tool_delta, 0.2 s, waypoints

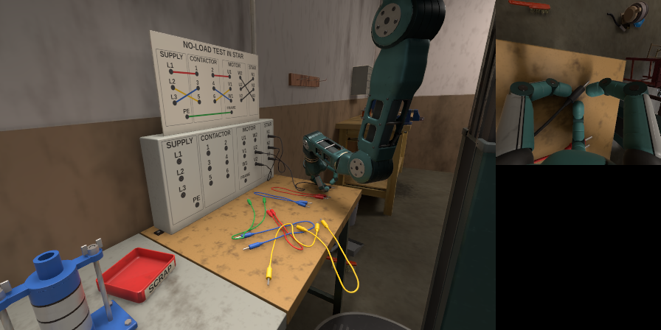R 332 374 930, 53 85 2, 47 -27 -84, 25, tips 0 -20 137, 18 11 136, -18 10 137. Base. Camera 381, -1 27 96, 100 4 0

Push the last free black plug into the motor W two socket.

R497498505500500500490t500506500i496498500m505497500
